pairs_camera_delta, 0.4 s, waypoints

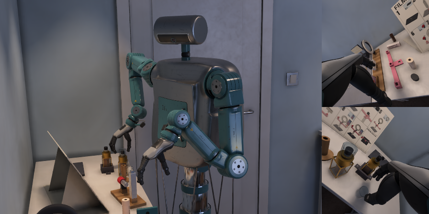R -207 227 2100, 3 98 20, -97 8 -23, 53, tips 15 13 124, 24 81 125, 7 81 126. L -24 246 1417, 3 98 20, 81 -14 57, 96, tips 15 12 123, 21 -106 124, 4 -106 125. Base. Camera 735, -3 -98 -20

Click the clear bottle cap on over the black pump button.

R: position x=+5 y=+30 z=+9 rotation rx=+0.5 ry=+6.4 rz=+1.3 grip=+1 thumb thumb_x=+0 thumb_y=+0 thumb_z=+0 index index_x=+0 index_y=+0 index_z=+0 middle middle_x=+0 middle_y=+0 middle_z=+0 | L: position x=+0 y=+1 z=+0 rotation rx=+0.0 ry=+0.0 rz=-0.1 | base forward=+0 left=+0 turn_left=+0.0
